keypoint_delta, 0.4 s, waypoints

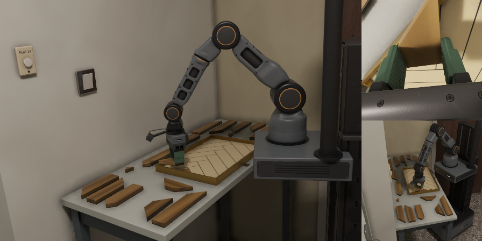R -51 531 1372, 0 100 0, -30 0 96, 48. Base. Camera 602, -2 27 96, 100 7 0

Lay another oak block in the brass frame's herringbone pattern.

R519511508490500507510500492 B500500500
